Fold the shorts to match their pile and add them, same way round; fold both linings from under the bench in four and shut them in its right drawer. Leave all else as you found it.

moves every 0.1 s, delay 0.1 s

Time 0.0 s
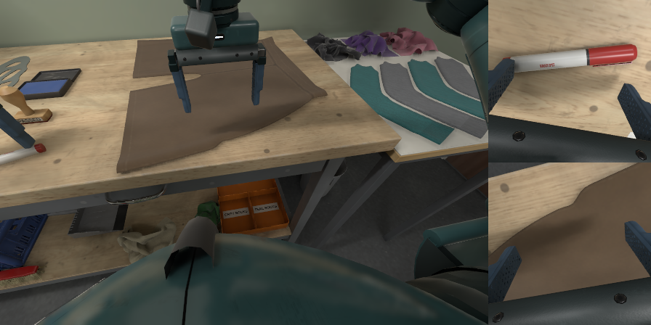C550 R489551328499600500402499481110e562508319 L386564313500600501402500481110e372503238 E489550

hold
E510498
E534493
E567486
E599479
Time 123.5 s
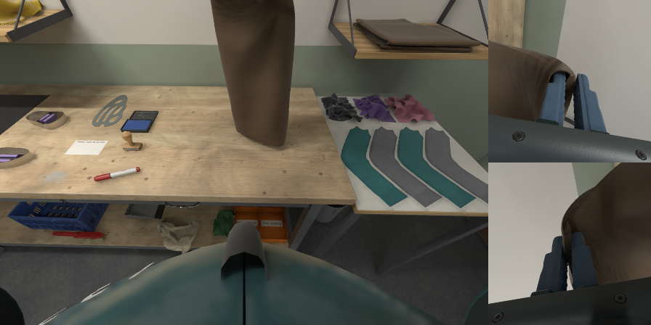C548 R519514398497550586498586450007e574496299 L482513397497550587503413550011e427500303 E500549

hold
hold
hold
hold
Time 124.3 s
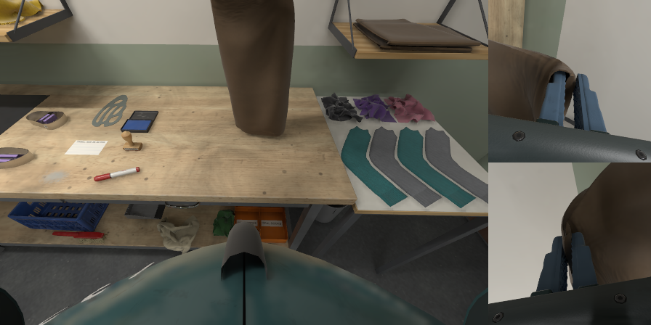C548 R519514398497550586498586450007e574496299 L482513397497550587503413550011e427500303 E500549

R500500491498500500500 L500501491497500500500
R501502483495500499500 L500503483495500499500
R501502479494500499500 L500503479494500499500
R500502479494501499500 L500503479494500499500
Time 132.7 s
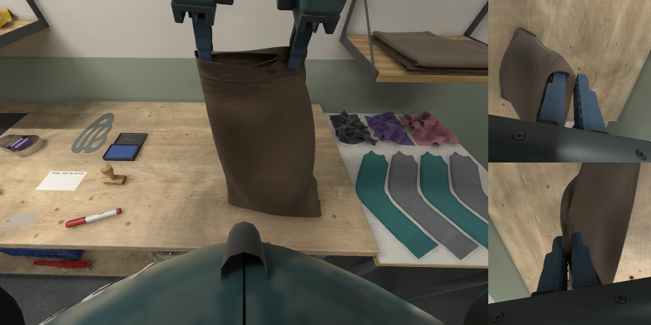C548 R520536340495597526500526403007e588494292 L482534340495597526501474597010e418498299 E500549

hold
hold
R501489502501500502500 L501487502501500502500
R502478503502500504500 L503473503502500504500
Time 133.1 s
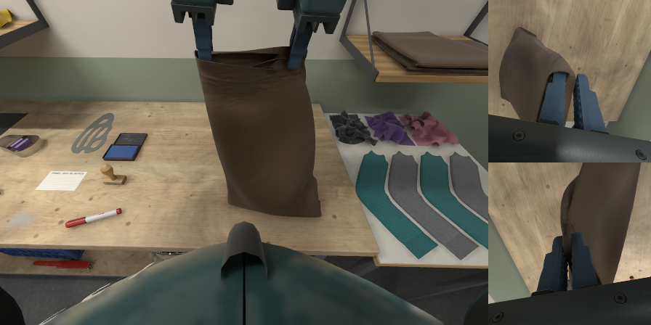C548 R520534340494596526499526403007e588494292 L482532340494596526502474597010e419497299 E500549

R503473503503501505500 L504467502503500505500e518476489
R502474504503501505500 L504468503503501505500e519473485
R501474504503501505500 L503467504503501505500e520474484
R501474504503500506500 L503468504503500505500e521477485
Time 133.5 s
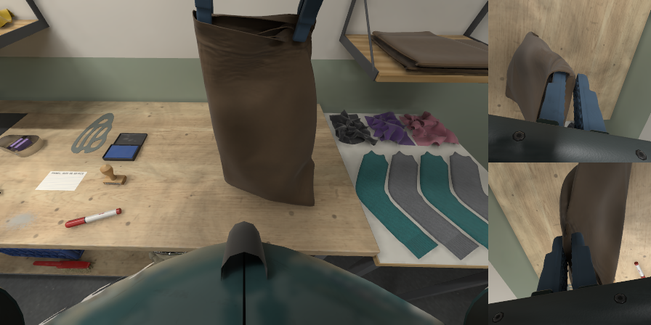C548 R521524341488595529497529404007e589493290 L483519341488595529504471596010e425489295 E500549

R502474504503500506500 L503468503503500505500e522478484
R503474504503501505500 L504468503503500505500e523482485
R502474504503501505500 L504468503504500505500e524485487
R501474504503501505500 L503468503503501505500e526486486
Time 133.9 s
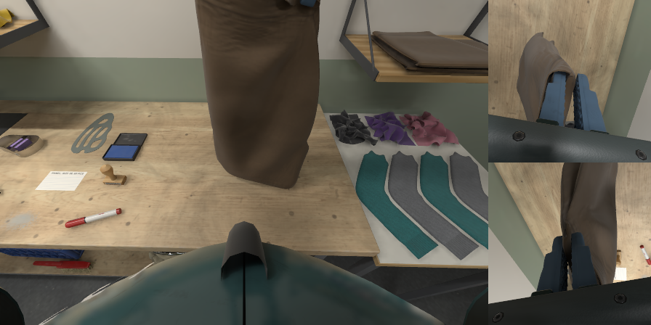C548 R522512343480592534493533406007e590490287 L485504343480592534507467594010e437479287 E500549

R502474504503501505500 L503468504503501505500e527489487
R502475503503500505500 L503470503503500505500e526493491
R501485502502500503500 L502481501e517497495
R500495501 L501493501501500501500
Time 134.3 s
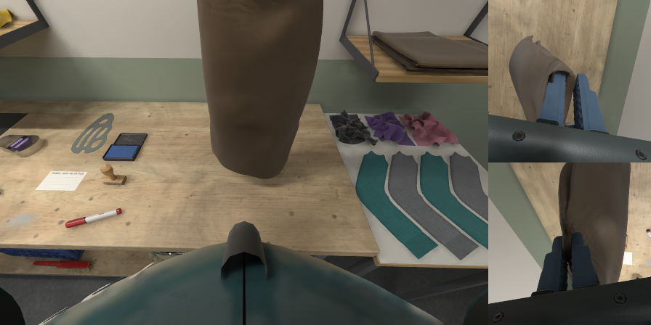C548 R522502344474589537490536407007e590489286 L486492344475589537510465593010e447476283 E500549

L499500501
hold
hold
hold
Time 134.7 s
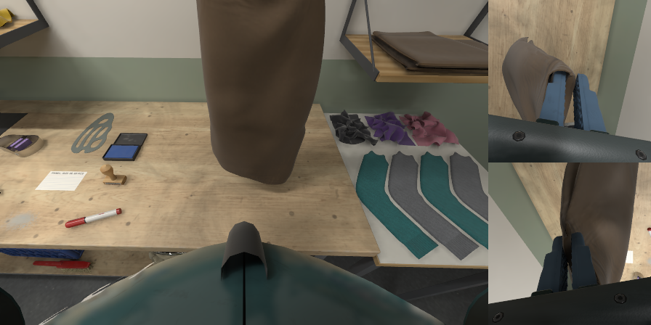C548 R522502345474589537490536407007e590489286 L486492344475589537510464593010e447476283 E500549

hold
hold
hold
hold
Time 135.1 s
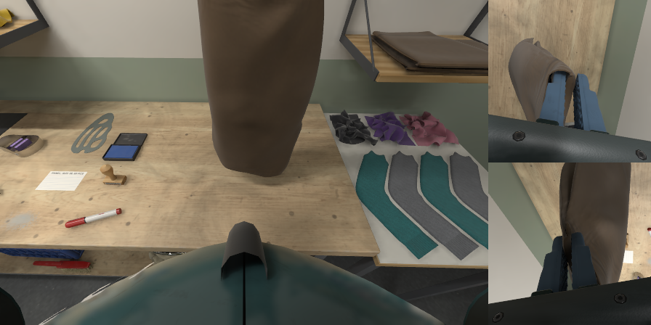C548 R522502345474589537490536407007e590489286 L486492344475589537510464593010e447476283 E500549

hold
hold
hold
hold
